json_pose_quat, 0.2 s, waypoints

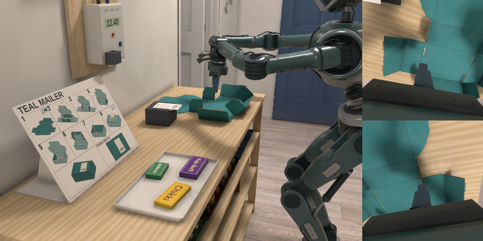R 609 -120 101, 0 0 -100, 0 -100 0, 0. L 545 114 124, 7 -1 -100, -1 -100 1, 0. Base. Camera 150 1693 556, 32 -89 -34, -94 -34 0
{"right": {"position": [0.609, -0.120, 0.101], "rotation": [0.001, -1.000, 0.002, 0.001], "gripper": 0.000}, "left": {"position": [0.545, 0.114, 0.124], "rotation": [0.005, 0.999, -0.003, 0.036], "gripper": 0.000}, "base": [0.000, 0.000, 0.000]}

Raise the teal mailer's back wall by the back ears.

{"right": {"position": [0.609, -0.120, 0.100]}, "left": {"position": [0.592, 0.114, 0.123], "rotation": [0.006, 0.998, -0.003, 0.060]}}
